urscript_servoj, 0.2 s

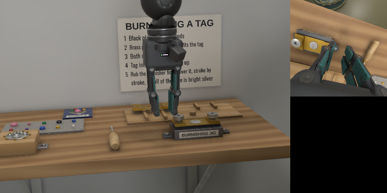R joints 148 21 50 117 -42 -63 94, 567 -1 80, 0 0 -100, 50 87 0, 27. Torso joints 397. Camera -155 589 334, 78 -58 -24, -60 -80 -3
servoj([2.5882, 0.3712, 0.8706, 2.0421, -0.7384, -1.1045, 1.6340])
rq_move(194)
set_torso([0.397])

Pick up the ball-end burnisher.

servoj([2.5480, 0.2907, 0.9029, 1.9664, -0.7190, -1.0970, 1.6492])
